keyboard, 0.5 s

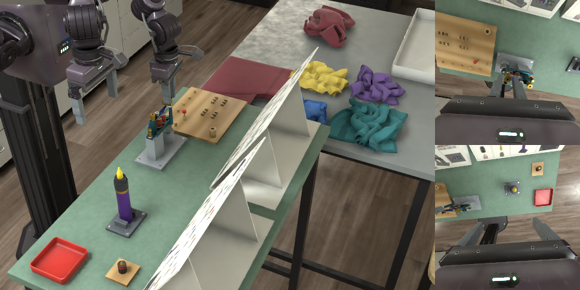R -269 720 1018, 0 100 0, -44 0 -90, 110. L -131 862 1266, 0 100 1, -31 1 -95, 22. Base. Camera 1047, 0 63 77, 100 0 0

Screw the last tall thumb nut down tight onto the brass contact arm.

L> e3
